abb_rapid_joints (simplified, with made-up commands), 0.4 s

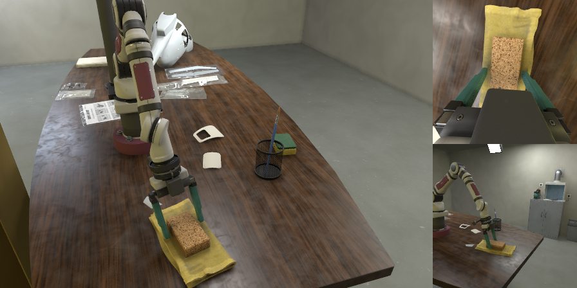R joints 86 46 99 15 25 -35, 70 -480 33, 15 -24 -96, -96 -25 -9, 80. Camera -9 -1053 603, 23 82 -52, 96 -27 0
MoveAbsJ [85.6,45.8,99.0,14.8,25.1,-34.7], v10, fine, tool0;
g_MoveTo 79.8;

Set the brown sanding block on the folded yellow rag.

MoveAbsJ [85.6,45.8,99.0,15.0,25.1,-34.8], v10, fine, tool0;
g_MoveTo 73.8;
